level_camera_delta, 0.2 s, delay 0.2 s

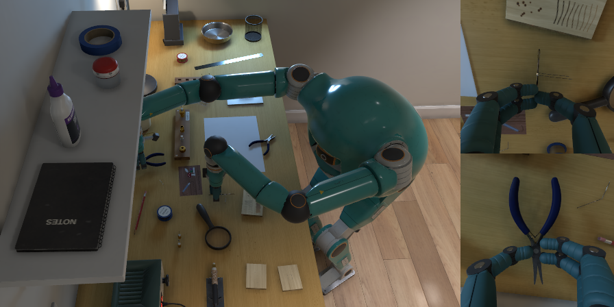R -308 1266 1126, 1 100 -1, 30 -1 -95, 9, tips 0 -15 129, 12 12 131, -12 10 130. L -34 1269 991, -1 100 1, 6 1 -100, 0, tips 0 5 132, 12 -7 133, -12 -7 133. Base. Camera 1294, 1 73 68, 100 -1 0

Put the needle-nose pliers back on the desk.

R500517501500500500491t500504498i500495497m500496498 L500513499t500484488i500515489m500514490
